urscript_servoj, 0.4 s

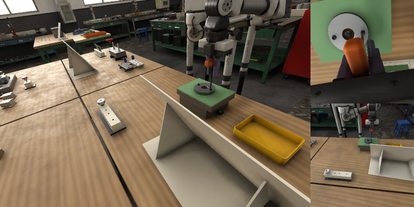R joints -105 101 74 119 -107 -99 -12, 530 283 174, 0 1 -100, 7 100 1, 17. Torso joints 626. Base. Camera 1045 574 429, -49 -66 -56, -75 65 -11
servoj([-1.8362, 1.7645, 1.2949, 2.0709, -1.8677, -1.7207, -0.2135])
rq_move(215)
set_torso([0.626])
set_base([0.000, 0.000, 0.0000])

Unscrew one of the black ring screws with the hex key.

servoj([-1.8362, 1.7547, 1.2920, 2.0674, -1.8620, -1.7297, 0.7569])
rq_move(254)
set_base([0.000, 0.000, 0.0001])
